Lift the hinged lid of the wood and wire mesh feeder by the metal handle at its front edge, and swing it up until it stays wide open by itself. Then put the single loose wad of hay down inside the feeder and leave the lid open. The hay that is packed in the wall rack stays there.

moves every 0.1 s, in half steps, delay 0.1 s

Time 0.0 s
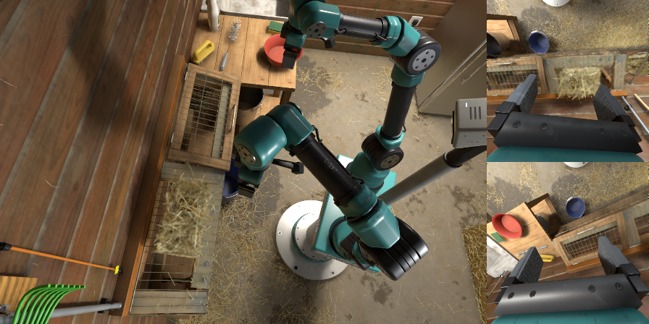C566 R548687430500600499466499406094 L514688323500600501465500406094

hold
R496508500502494500500
R490518499504486502494
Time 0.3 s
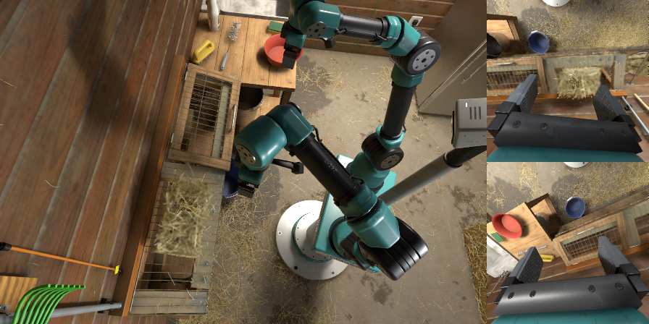C566 R548687430500600500467500406094 L514688323500600501465500406094

R484530497506476504500
R482538497508468506496
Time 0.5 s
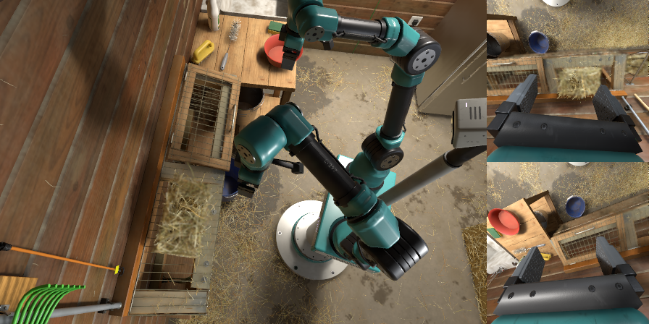C566 R546690430499600501473501404088 L514688323500600501465500406094

R478542497510466507500
R478542497510466507496
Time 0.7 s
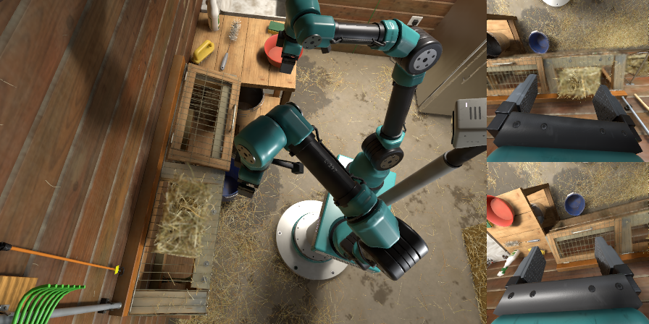C566 R544694429496600504486504401084 L514688323500600501465500406094

R478542497510464507500
R478544497510464507496
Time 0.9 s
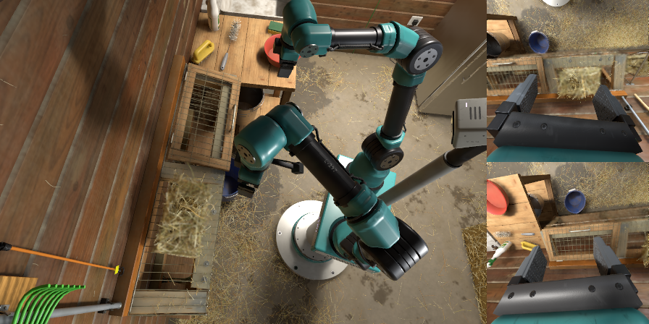C566 R541699429493599507499507400080 L514688323500600501465501406094

R476544495510466507500
R478542495510466505496
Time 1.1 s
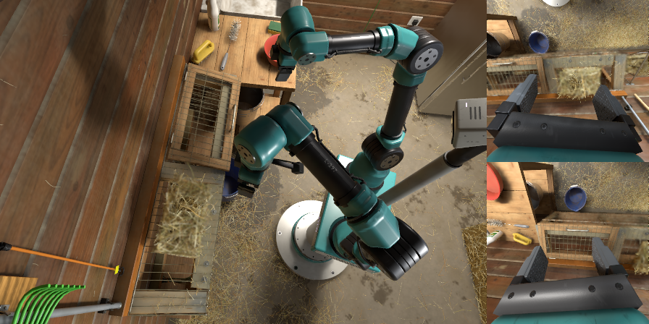C566 R539704429489599510512511401076 L514688323500600501465501406094

R478542495510464505500
R478544495510464507496
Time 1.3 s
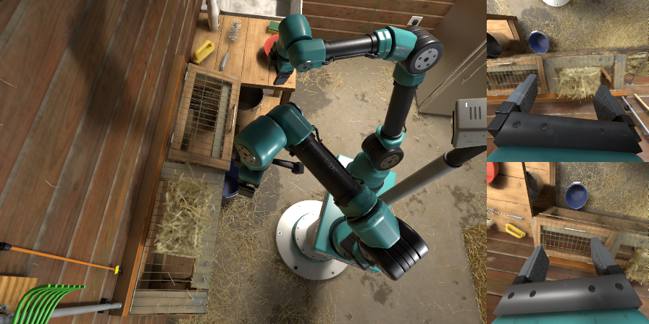C566 R536709428486598512525515404072 L514688323500600501465500406094

R478542497510466507500
R478542495510466507496
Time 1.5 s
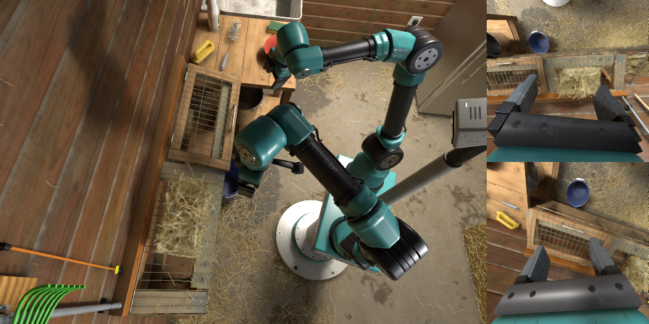C566 R534714428482597513537519409068 L514688323500600501465500406094

R476542495510464507500
R476542495508464506496
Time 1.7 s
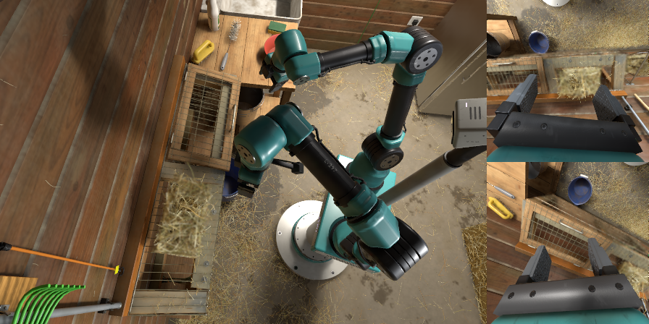C566 R531718427478596514549524416064 L514688323500600501465501406094

R476542495510466507500
R478542497510466507496
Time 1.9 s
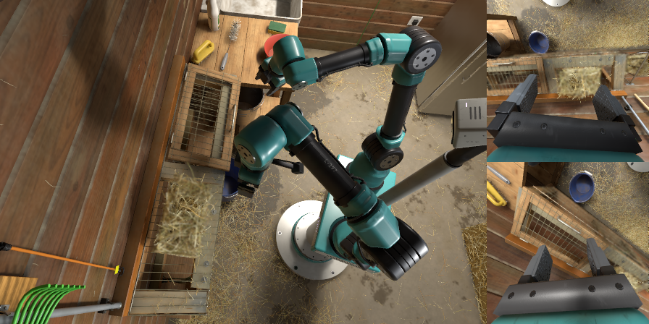C566 R528723426474595514559528424060 L514688323500600501465501406094

R478542497510466507500
R478542497510466507496
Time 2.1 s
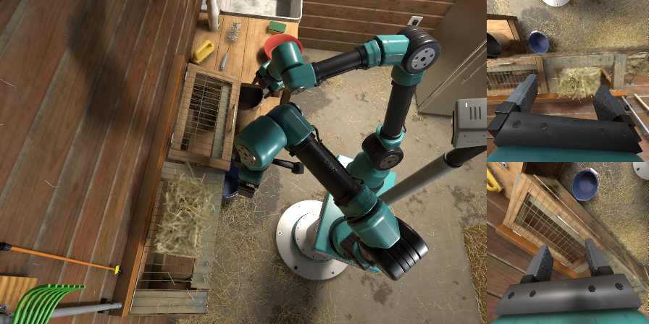C566 R526728426470594514568532434056 L514688323500600501465500406094

R476542495510464507500
R476544497508464506497
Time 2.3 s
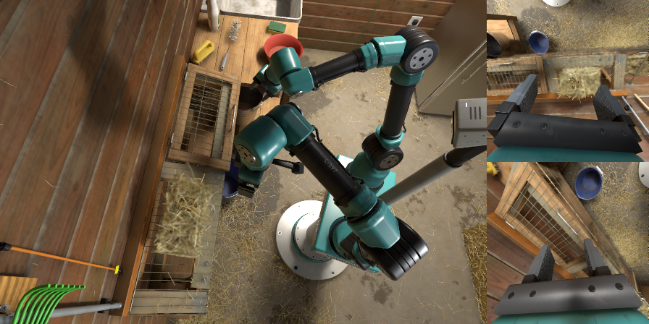C566 R523732426465593514575536445052 L514688323500600501465500406094

R474550497508466506500
R468560496510466507497
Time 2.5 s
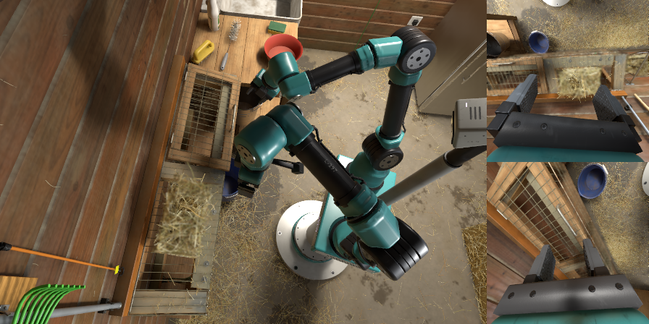C566 R521738425462592511581539456049 L514688323500600501465500406094

R460574496510466507500
R454588498510466505500
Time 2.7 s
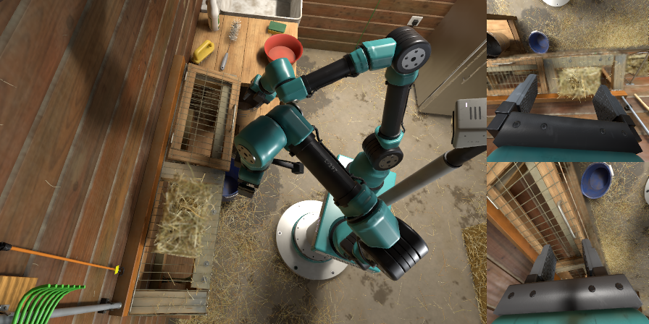C566 R517745425458590510585543469046 L514688323500600501465500406094

R456584498508470504500
R466566500506476504500
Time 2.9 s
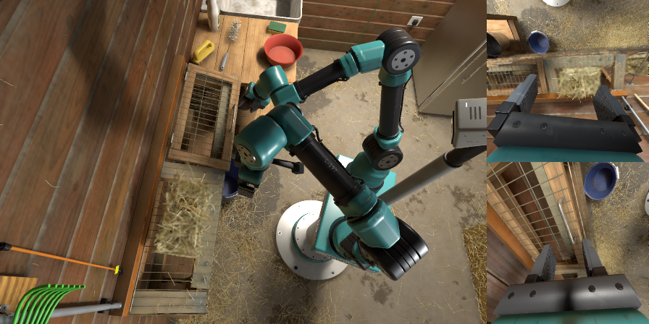C566 R511755425456589508587545481046 L514688323500600501465500406094

R480540501504486504500
R492516502502494502500
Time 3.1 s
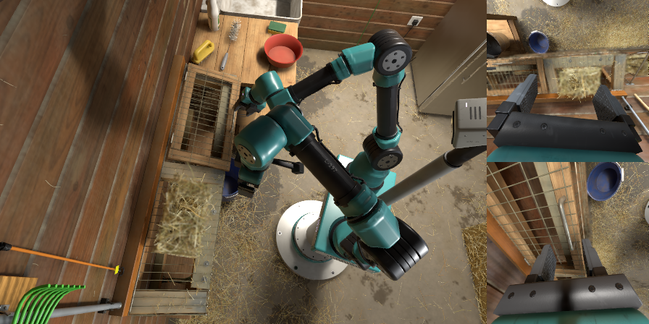C566 R508761425454589506588546489046 L514688323500600501465500406094

hold
R500498500
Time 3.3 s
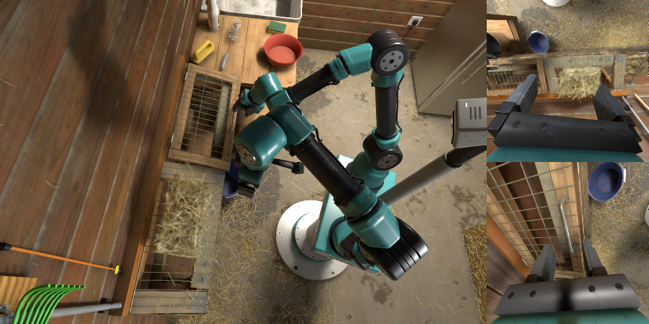C566 R508762425453588505588547491046 L514688323500600501465500406094

R500500500500500500496
R494512502
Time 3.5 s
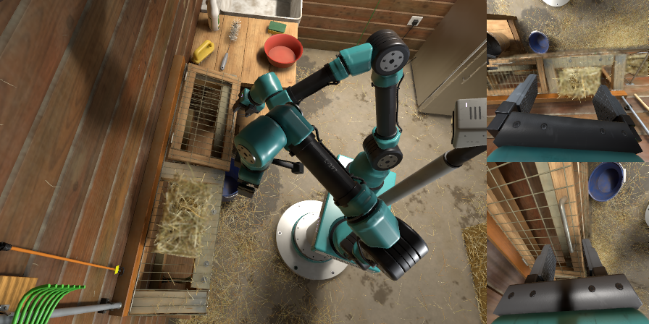C566 R508762425453588505588547491046 L514688323500600501465500406094

R484530503
R476544503
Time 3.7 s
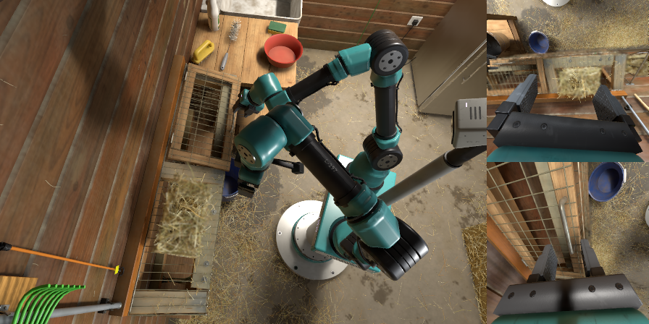C566 R507764425453588505588547491042 L514688323500600501465500406094

R476546503
R478540501
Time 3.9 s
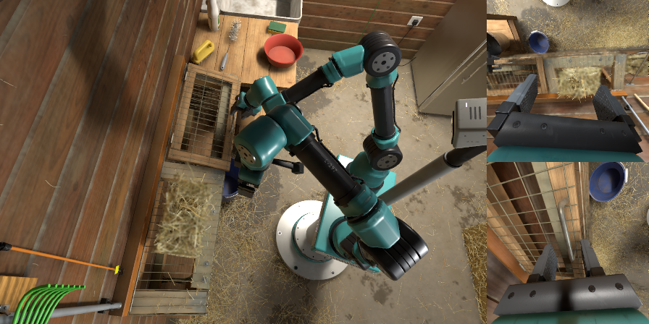C566 R504769425453588505588547491042 L514688323500600501465500406094

R482534501500500500497
R484530503498500500497
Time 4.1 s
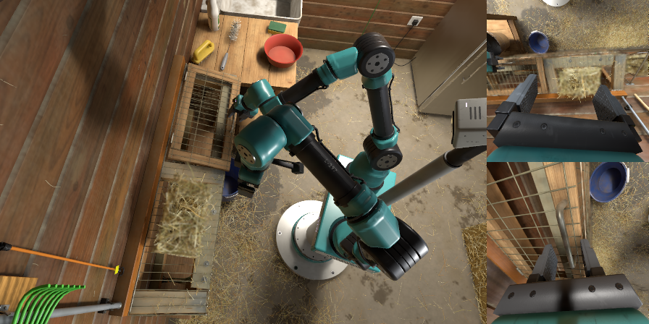C566 R502773425453588505588547491042 L514688323500600501465500406094

R486528503
R490520501
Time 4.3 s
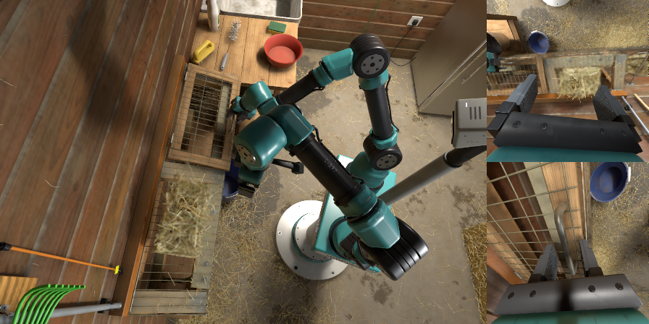C566 R500775426453588505588547490039 L514688323500600501465500406094

hold
hold
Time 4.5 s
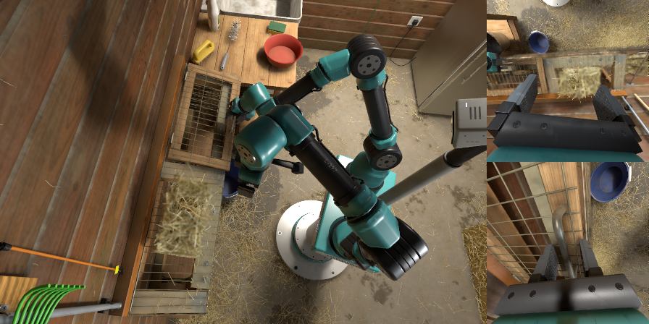C566 R499778426453588505588547490039 L514688323500600501465500406094

R500500500500500500461
hold
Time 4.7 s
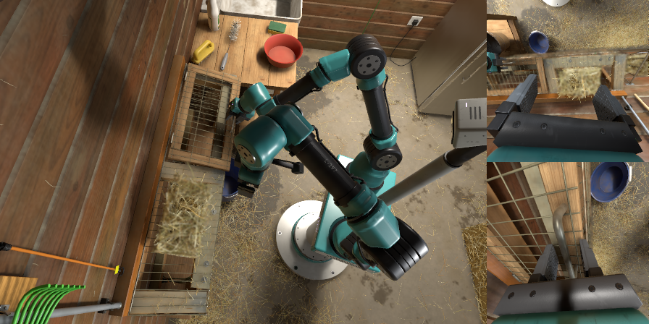C566 R499778426453588505588547490035 L514688323500600501465500406094

hold
hold
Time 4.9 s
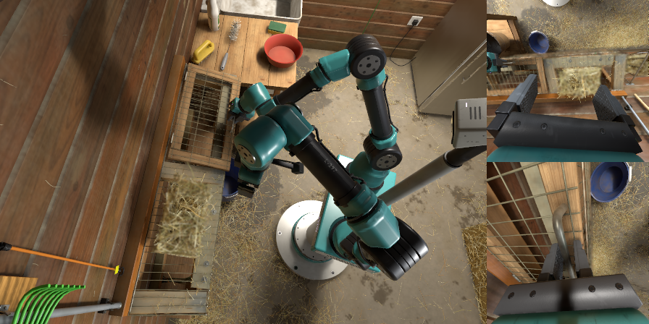C566 R499778426453588505588547490017 L514688323500600501465500406094

hold
hold
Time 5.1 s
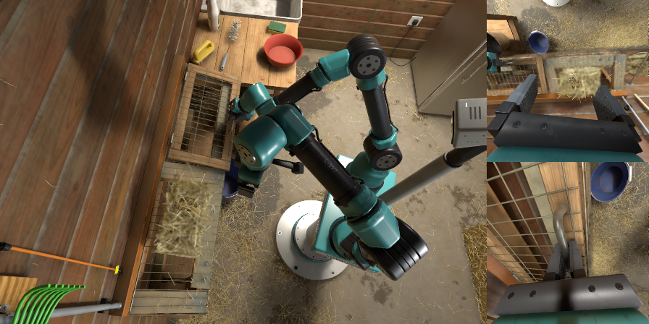C566 R499778426453588505588547490010 L514688323500600501465500406094

L500502504500502502500
L495514516500508504500
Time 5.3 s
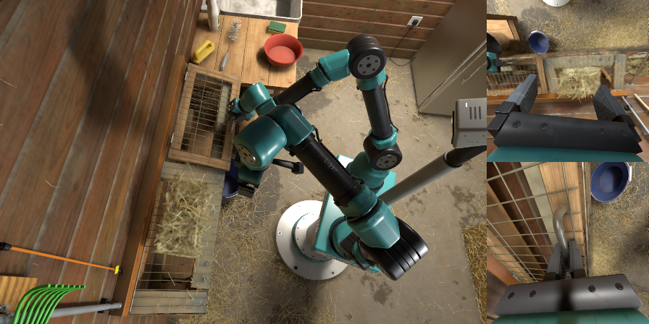C566 R499778426453588505588547490010 L513688323499600501465500406094

L490526530502516508500
L488534541501524514500
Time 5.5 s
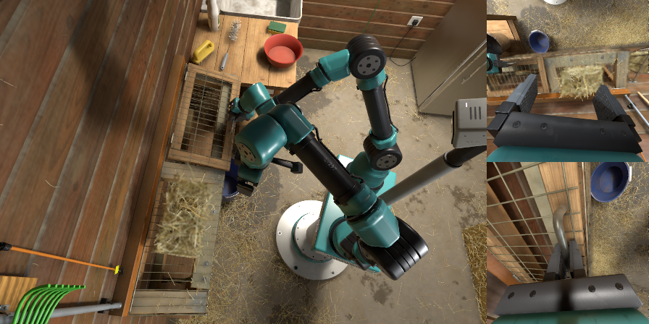C566 R499778426453588505588547490010 L513690326497600501461500408094

R500496498 L488538545499528518500
R502478498502500502500 L485540547499530518500
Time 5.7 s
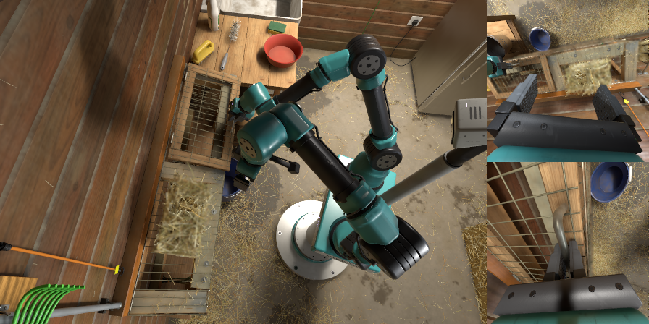C566 R499778426453588505588547490010 L511694331492600501453497412094

R502456498502500504500 L485538547499530520500
R500436500502500506500 L486538545497530520500
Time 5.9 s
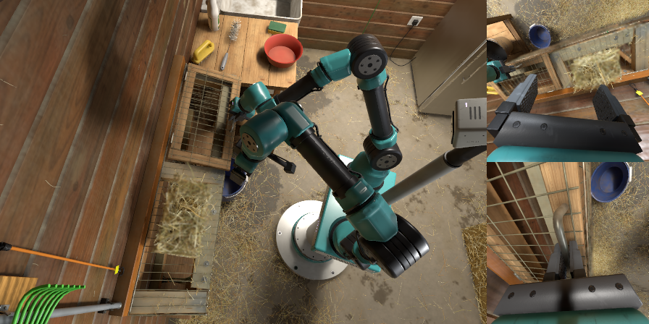C566 R499775426453588505588547490010 L510698336485599502443493418094

R496426500502500506500 L486538545495530518500
R488418501502500508500 L487538547495530518500
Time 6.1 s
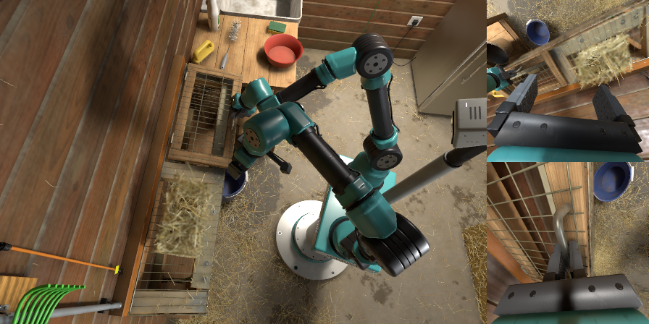C566 R499770426452587505587548490010 L508701340479598502437489423094

R482416501502500508500 L487540547495530520500
R474418503502500508500 L486540545493528520500
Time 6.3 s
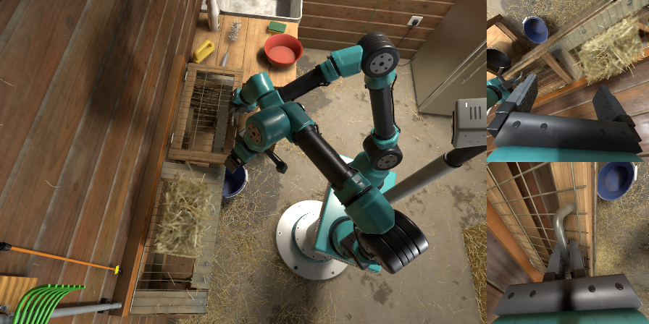C566 R499760426449586506586551490010 L507707346471596503428481434094

R468422504502498508500 L486538545493528520500
R462422504502498508500 L485538547491528520500
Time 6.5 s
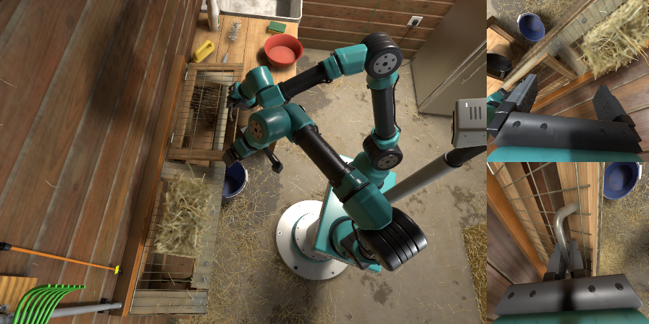C566 R496751426447585506584553490010 L505711351465594504423473442094

R456426506502498508500 L485538547491528520500
R452432505502498506500 L485538547489528519500
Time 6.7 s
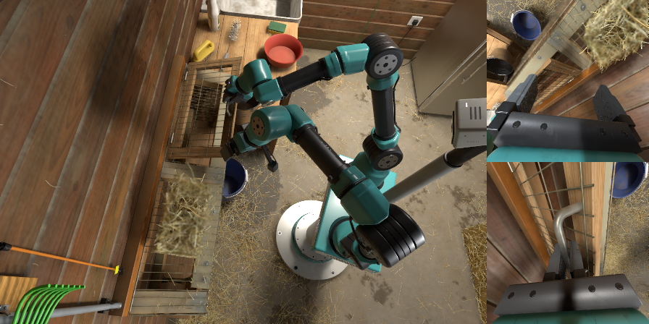C566 R493743427445584506583555490010 L503715356458591504419465452094

R446436507502498506500 L484538545489526519500
R442440507502498508500 L482536545487526519500
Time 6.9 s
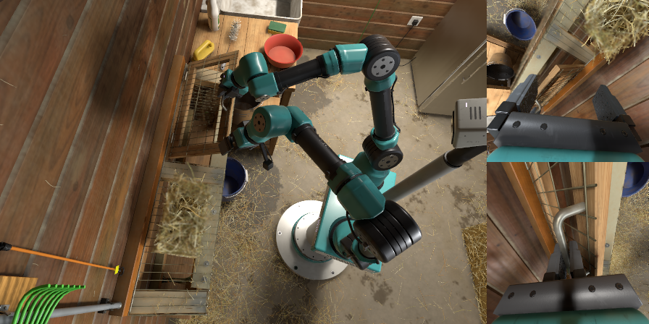C566 R488735427444583507582556490010 L502719362452588505418457463094

R438444507502498508500 L478536545487526519500
R433448508502498508500 L470530542487526519500
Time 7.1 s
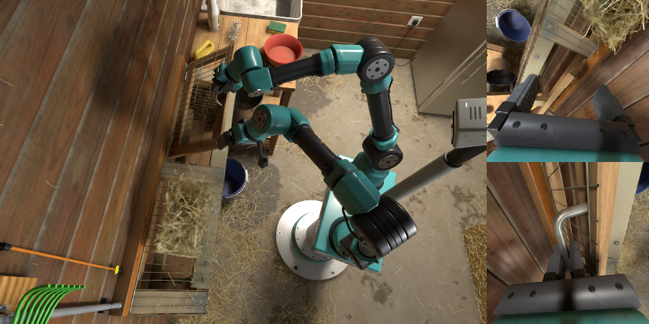C566 R482729428442581507581558490010 L499723367446584506418449473094

R429452508502498508500 L458526538485524519500
R427458510502498508500 L450518531483524519500
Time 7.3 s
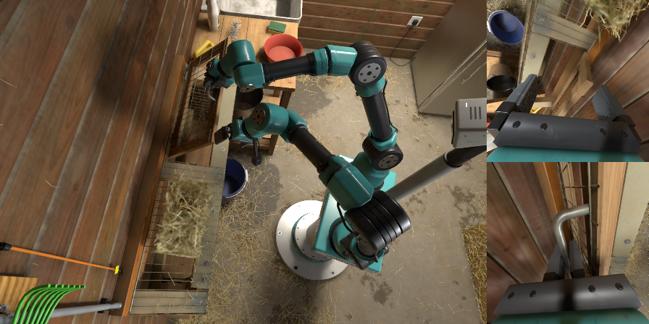C566 R475723428440580507579560490010 L496726371441580507420442484094

R425464510502498506500 L449512523485522519500
R427470510502498506500 L455506516489516515500
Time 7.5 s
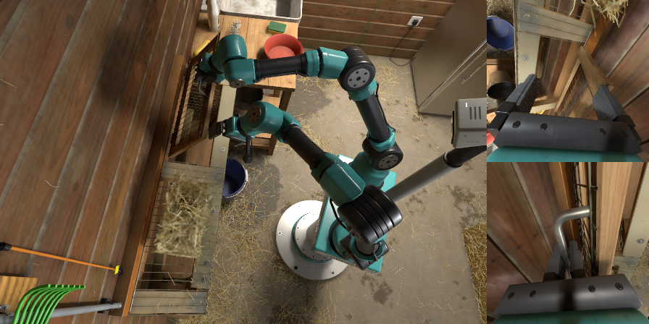C566 R467719429438578507578562491010 L490728374436577507423436495094

R429476508502498506500 L455502510489512511500
R444484507502498506500 L452498507491510510500
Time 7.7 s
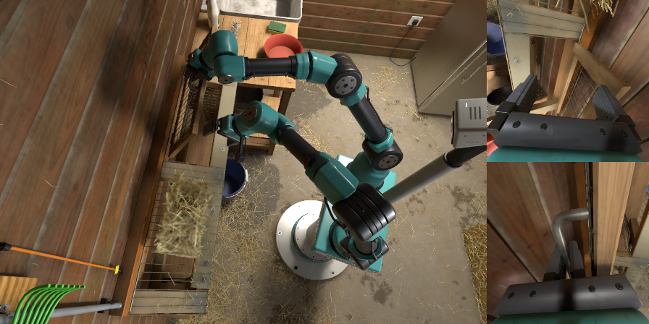C566 R461716430437577507577563491010 L486729375433574507426433501094

R460492506 L448498507496506508500
R480496505 L450498505498504504500
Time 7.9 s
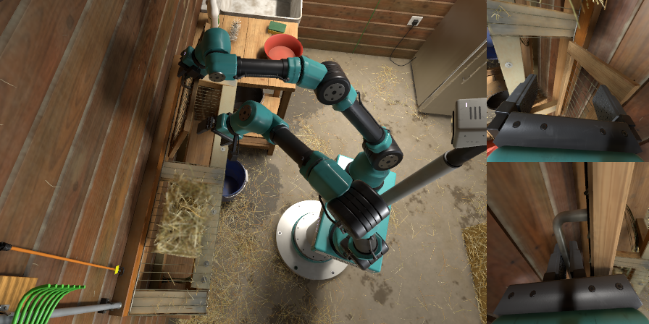C566 R454714431435576507575565491010 L480728376430571507429430507094

R494500502502500502500 L458498506
L474498503
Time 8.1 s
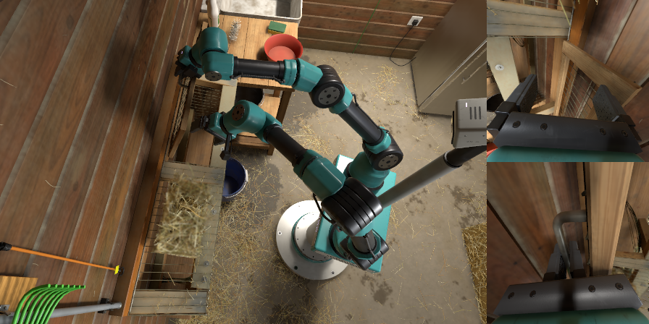C566 R453714431435576507575565491010 L474728377430571508430429508094

hold
hold
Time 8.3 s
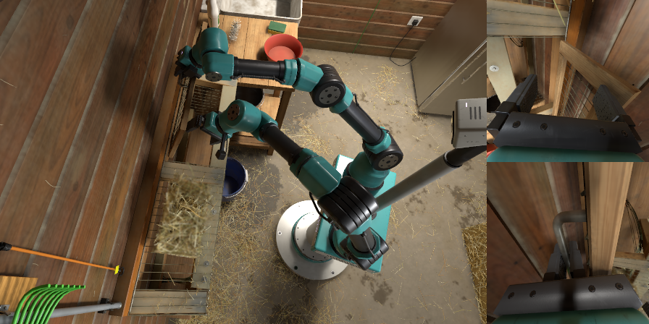C566 R453714431434575507575566491010 L472728377430571508430430508094

R500502502500498500512
hold
L502498502500498500500
hold
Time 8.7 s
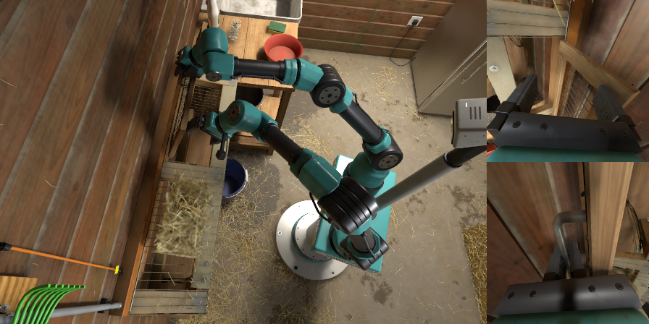C566 R453714431434575507575566491010 L472728377430571508430429508094

R502498502
R514482501
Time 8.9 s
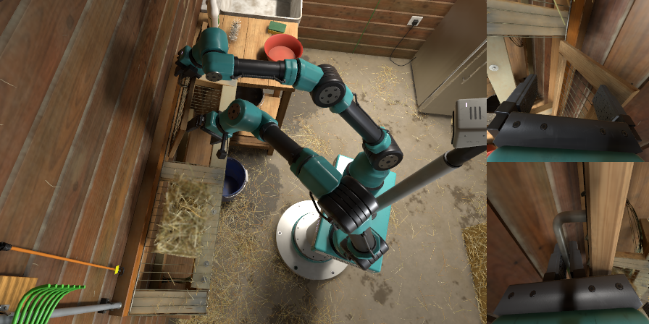C566 R453714431434575507575566491010 L472728377430571507430429508094

R530464498
R542454498
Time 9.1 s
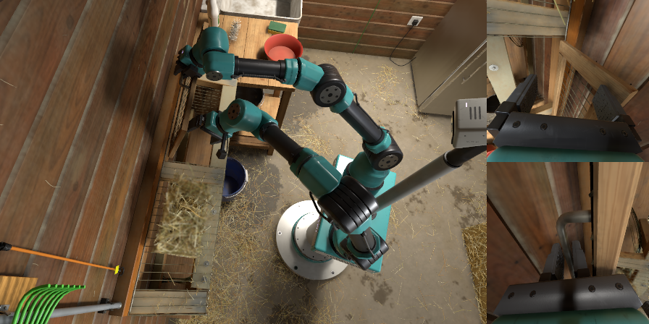C566 R454712431434575507575566491022 L472728378430571507430429507093

R546450500 L496500500
R554444509 L486494501
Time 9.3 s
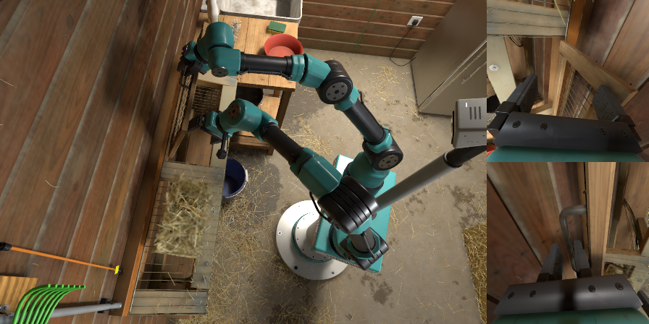C566 R458707431434575507575566492022 L472728378430571507430429508093

R561442517 L474490505
R572438530 L460486506
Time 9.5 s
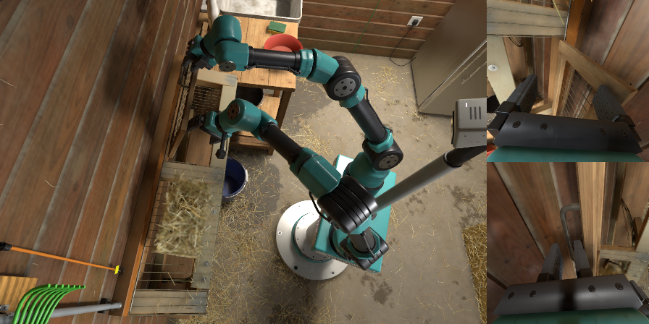C566 R464701431434575507575566492022 L471727378430571507430429508093

R578440536500500498525 L452486505
R583454551 L452488505
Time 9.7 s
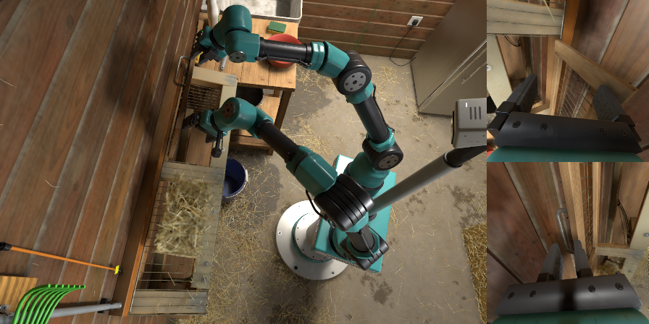C566 R472695434434575507575566492022 L467726378430571507430429507094

R587472559500500500540 L454492506
R587486565500500500540 L458494506
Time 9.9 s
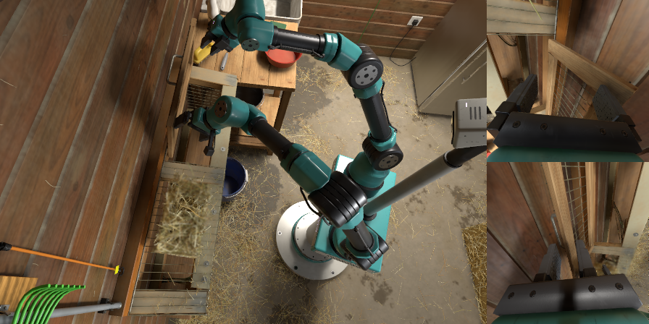C566 R481689440435575507575566492033 L462724379430571507429430508094

R583496565500500500540 L462496504
R567502554500500500540 L466496502
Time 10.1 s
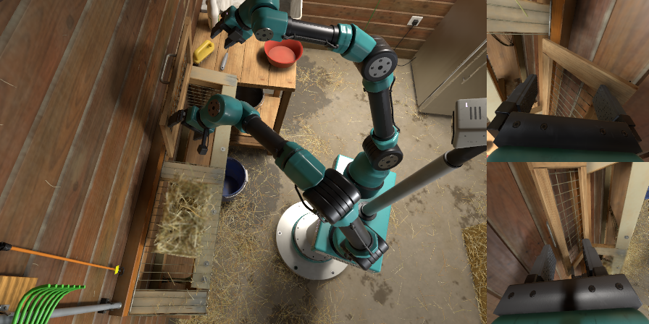C566 R491687447434575507575566492051 L457724379430571507430429508094

R550500541500502498534 L478496501
R525500521500500498500 L510490495
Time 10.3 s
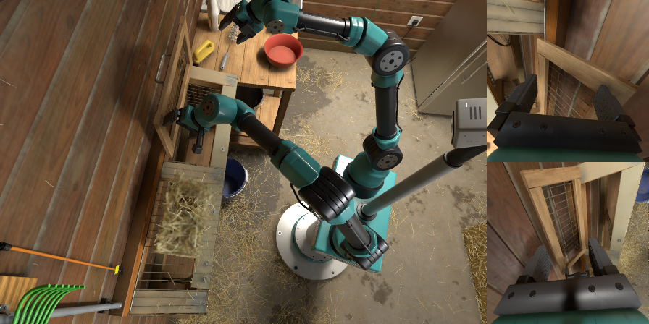C566 R499687453434575507574566492069 L453723380430571507430429508094

R510500507 L543480486498502500500
L568470474488514501500
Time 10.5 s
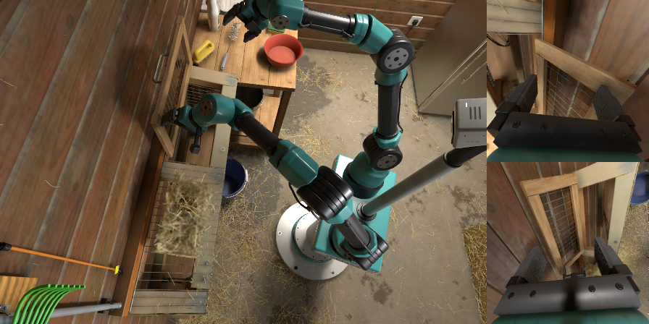C566 R502688456435575507575566492087 L454723379430571507430429508094

L578470466476524503500
L576474458470532504500
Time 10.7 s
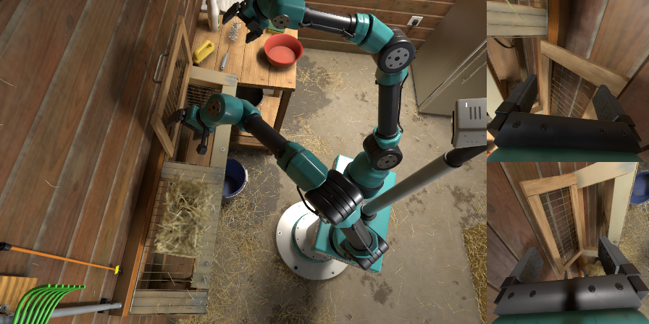C566 R502688456435575507575566492094 L460719377430571507430430513094

L565486449466534504500
L553494439466536502500
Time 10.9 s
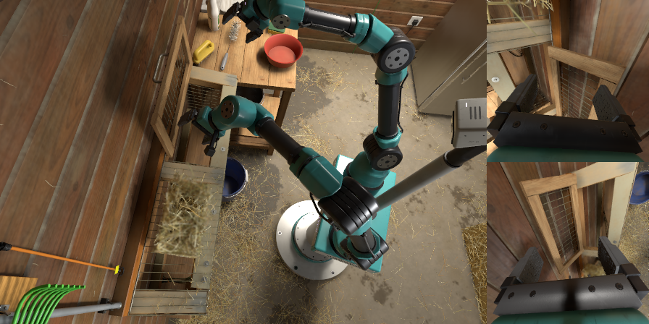C566 R502688456435575507575566492094 L469716372429570508434431529094

L544500434466536502500
L534506426464536504500
